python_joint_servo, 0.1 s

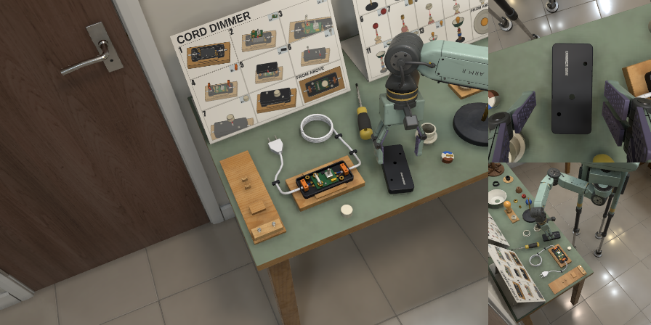R joints 107 97 -86 107 -67 99 -114, 487 -318 65, -13 27 -96, 90 44 0, 78. Torso joints 583. Base. Camera 437 365 966, 35 -48 -80, -91 -40 -15
arm.servo_j([1.860, 1.686, -1.504, 1.867, -1.167, 1.723, -1.989])
arm.gripper.move(0.078)
torso.move(0.583)
base.move(0.000, 0.000, 0.000)

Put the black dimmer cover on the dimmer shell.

arm.servo_j([1.854, 1.700, -1.528, 1.852, -1.146, 1.711, -2.002])
torso.move(0.581)
